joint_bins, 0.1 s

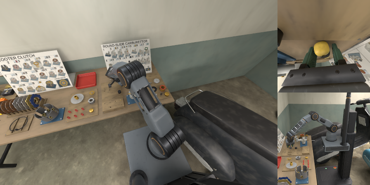R joints -20 49 82 -36 56 -65, 593 96 13, 14 -46 -88, 96 29 0, 47. Torso joints 459. Base. Head -17 54. Camera 10 145 650, 57 -17 -80, -29 -96 0

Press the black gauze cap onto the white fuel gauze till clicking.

128 128 128 128 128 128 127 128 128 128 128 128 128
